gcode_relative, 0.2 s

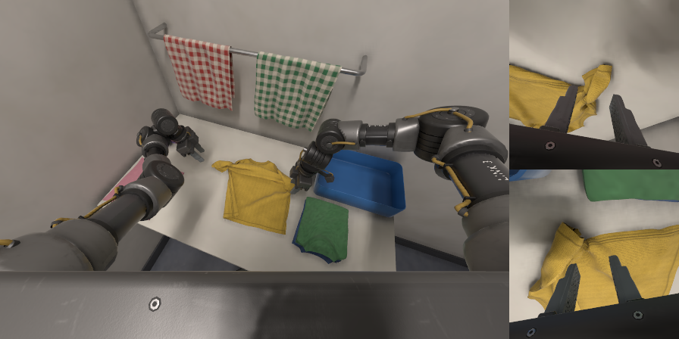R 490 -158 91, 1 19 -98, -99 13 1, 38. L 627 232 124, 5 -37 -93, 99 13 0, 42. Base. Head 0 56. Camera 122 0 759, 56 0 -83, 0 -100 0

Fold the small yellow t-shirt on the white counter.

T1 G91 G1 X-8.6 Y1.0 Z-0.2 A-0.8 B-0.8 C6.6 S38.1
T2 G91 G1 X-1.7 Y0.0 Z2.8 A0.3 B-0.5 C-0.6 S42.0
